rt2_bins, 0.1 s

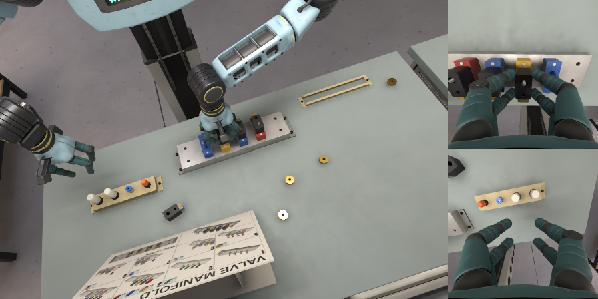R 374 -300 170, 1 0 -100, -18 -98 0, 35, tips 18 -25 131, 19 25 131, -19 25 131, -19 -25 131. L 379 81 96, 1 0 -100, -1 -100 0, 20, tips 19 18 130, 19 -18 130, -19 -18 130, -19 18 130. Base. Camera 765 67 763, -45 1 -89, 29 95 -14

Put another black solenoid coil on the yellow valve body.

0 128 128 128 128 128 128 176 128 128 128 128 128 128 128 128 128 128 128 128 128 128 127 128 128 128 243 128 128 128 128 128 128 128 128 128 128 128 128 128 128 128
